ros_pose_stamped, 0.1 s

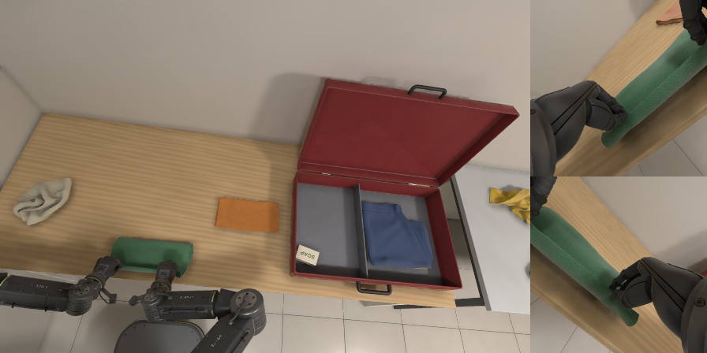R 407 -84 855, 14 1 -99, 99 7 14, 0, tips 12 39 101, 21 46 105, 3 48 105, -11 41 102, -23 42 92. L 407 91 854, 14 -1 -99, -99 6 -14, 0, tips 12 -38 103, 18 -40 105, 3 -41 107, -11 -38 102, -23 -40 92. Base. Camera 277 -328 1965, 45 -7 -89, 7 -99 12
right_pose: {position: {x: 0.4074, y: -0.0840, z: 0.8547}, orientation: {x: 0.680, y: 0.729, z: 0.053, w: 0.049}}
right_gripper: {position: 0.0000}
right_thumb: {thumb_x: 0.0122, thumb_y: 0.0394, thumb_z: 0.1014}
right_index: {index_x: 0.0207, index_y: 0.0457, index_z: 0.1054}
right_middle: {middle_x: 0.0026, middle_y: 0.0476, middle_z: 0.1053}
right_ring: {ring_x: -0.0106, ring_y: 0.0408, ring_z: 0.1024}
right_little: {little_x: -0.0234, little_y: 0.0425, little_z: 0.0921}
left_pose: {position: {x: 0.4069, y: 0.0910, z: 0.8539}, orientation: {x: -0.683, y: 0.727, z: -0.050, w: 0.047}}
left_gripper: {position: 0.0000}
left_thumb: {thumb_x: 0.0120, thumb_y: -0.0382, thumb_z: 0.1028}
left_index: {index_x: 0.0180, index_y: -0.0403, index_z: 0.1049}
left_middle: {middle_x: 0.0032, middle_y: -0.0412, middle_z: 0.1066}
left_ring: {ring_x: -0.0108, ring_y: -0.0377, ring_z: 0.1020}
left_little: {little_x: -0.0232, little_y: -0.0403, little_z: 0.0922}
base: {forward: 0.0000, left: 0.0000, turn_left: 0.000}

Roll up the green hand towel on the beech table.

right_pose: {position: {x: 0.4087, y: -0.0843, z: 0.8326}, orientation: {x: 0.680, y: 0.730, z: 0.052, w: 0.048}}
right_thumb: {thumb_x: 0.0167, thumb_y: 0.0607, thumb_z: 0.0890}
right_index: {index_x: 0.0163, index_y: 0.0286, index_z: 0.0972}
right_middle: {middle_x: 0.0037, middle_y: 0.0380, middle_z: 0.1008}
right_ring: {ring_x: -0.0106, ring_y: 0.0412, ring_z: 0.1024}
right_little: {little_x: -0.0234, little_y: 0.0424, little_z: 0.0921}
left_pose: {position: {x: 0.4078, y: 0.0917, z: 0.8320}, orientation: {x: -0.683, y: 0.728, z: -0.049, w: 0.047}}
left_thumb: {thumb_x: 0.0169, thumb_y: -0.0642, thumb_z: 0.0873}
left_index: {index_x: 0.0159, index_y: -0.0236, index_z: 0.0963}
left_middle: {middle_x: 0.0045, middle_y: -0.0305, middle_z: 0.1002}
left_little: {little_x: -0.0233, little_y: -0.0411, little_z: 0.0921}
base: {forward: 0.0001, left: 0.0001, turn_left: 0.000}
